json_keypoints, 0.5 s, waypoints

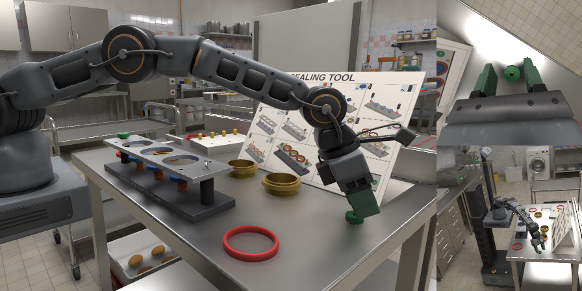R 530 -527 41, 27 -33 -90, -76 -64 1, 49. Base. Camera 24 -754 273, 60 76 -24, 78 -62 -1
{"arm": {"points": [497.3, -487.4, 149.0, 556.4, -504.8, 40.3, 503.7, -549.3, 40.7]}, "base": [0.0, 0.0, 0.000]}

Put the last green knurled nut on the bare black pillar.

{"arm": {"points": [496.8, -487.5, 129.8, 556.1, -505.0, 21.3, 503.4, -549.5, 21.6]}}
